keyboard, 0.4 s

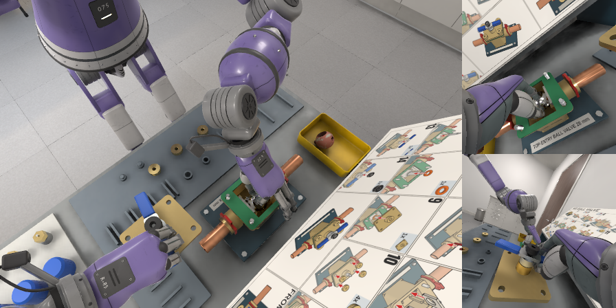R -109 462 86, 30 89 36, 81 -43 39, 0, tips 16 45 121, 24 52 124, 5 41 119, -11 43 56. L 38 558 210, -9 99 9, -70 -13 70, 38, tips 15 -44 125, 23 -60 126, 4 -135 117, -16 -133 110. Base. Camera 605, -2 88 48, 100 2 0

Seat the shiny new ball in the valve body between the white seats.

L> d1 r9 x15
